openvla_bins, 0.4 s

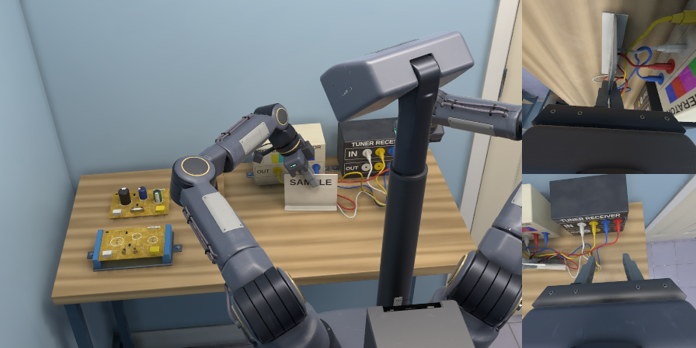R 375 -69 1655, 0 35 94, 100 -7 3, 50. L 140 18 1721, 52 69 50, 5 -61 79, 3. Base. Camera 1165, -4 -79 -61

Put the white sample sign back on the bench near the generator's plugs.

128 128 128 128 128 128 116 127 127 129 129 135 133 0 128 128 128
